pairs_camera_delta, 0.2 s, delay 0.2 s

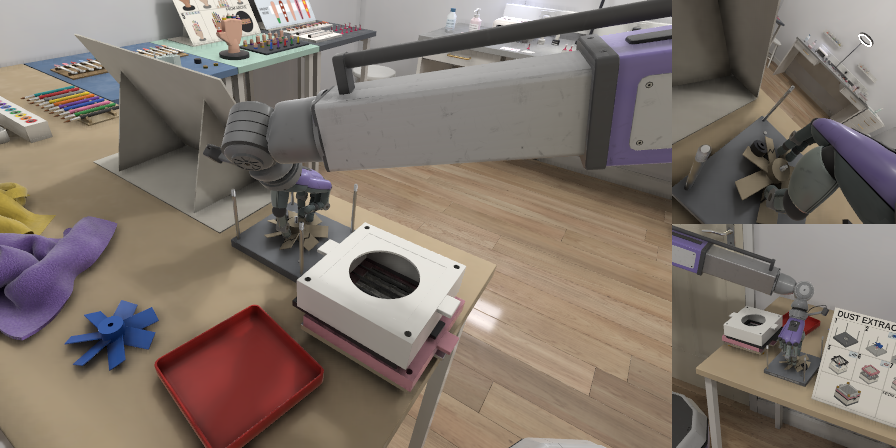R -68 -4 707, -4 81 58, 49 -49 72, 44, tips 15 18 122, 24 77 123, 6 77 123, -8 32 79, -18 32 70. Base. Camera 1216, 5 -81 -58

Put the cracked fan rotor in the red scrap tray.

position x=+0 y=+0 z=+0 rotation rx=+0.1 ry=+0.0 rz=+0.0 grip=-13 thumb thumb_x=+0 thumb_y=+6 thumb_z=+0 index index_x=+0 index_y=-11 index_z=+0 middle middle_x=+0 middle_y=-5 middle_z=+0 ring ring_x=+0 ring_y=+0 ring_z=+0 little little_x=+0 little_y=+0 little_z=+0 | base forward=+0 left=+0 turn_left=+0.0
